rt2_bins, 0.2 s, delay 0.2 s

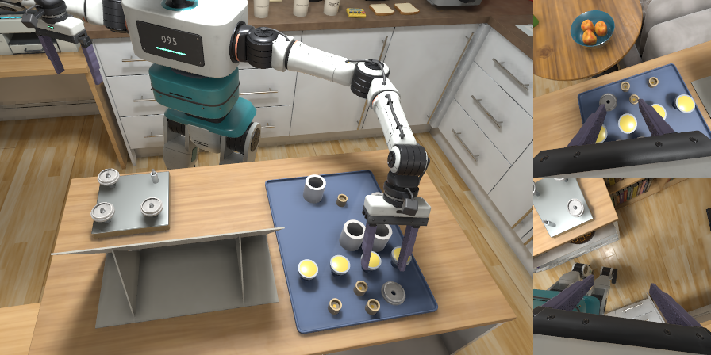R 259 -259 232, 0 0 -100, 0 -100 0, 128. L 456 707 102, 40 13 -91, 34 -94 1, 75. Base. Camera 928 560 837, -63 -20 -75, -35 93 5

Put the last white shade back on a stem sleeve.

0 128 128 128 128 128 128 0 131 139 125 129 126 130 106 128 128 128
